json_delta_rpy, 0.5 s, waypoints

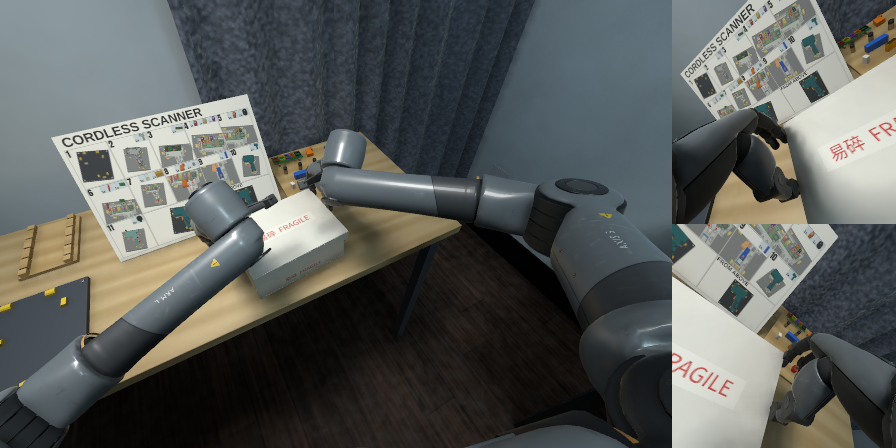R 679 -111 94, 1 -7 -100, 97 23 -1, 35, tips 15 12 123, 27 83 125, 6 44 74, -13 40 66. L 575 118 96, -1 -1 -100, -87 -49 1, 57, tips 14 -11 123, 27 -83 125, 6 -84 125, -13 -41 66. Base. Camera 127 -18 611, 66 -15 -74, -22 -97 0

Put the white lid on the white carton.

{"right": {"position": {"x": -2.1, "y": 8.7, "z": -6.0}, "rotation": {"roll": 0.4, "pitch": -0.2, "yaw": 0.9}, "grip": 0.39, "thumb": {"thumb_x": 1.1, "thumb_y": -1.9, "thumb_z": 0.3}, "index": {"index_x": -0.2, "index_y": 0.4, "index_z": 0.0}, "middle": {"middle_x": 0.0, "middle_y": 0.0, "middle_z": -0.8}, "ring": {"ring_x": 0.0, "ring_y": 0.0, "ring_z": -0.3}}, "left": {"position": {"x": 1.5, "y": -2.4, "z": -4.0}, "rotation": {"roll": 0.7, "pitch": -0.5, "yaw": -0.6}, "grip": 0.61, "thumb": {"thumb_x": 2.6, "thumb_y": 1.0, "thumb_z": 0.2}, "index": {"index_x": 0.0, "index_y": -1.0, "index_z": 0.0}, "middle": {"middle_x": 0.0, "middle_y": 0.4, "middle_z": 0.1}, "ring": {"ring_x": -0.1, "ring_y": 0.0, "ring_z": -0.8}}, "base": {"forward": 0.2, "left": 0.0, "turn_left": 0.0}}
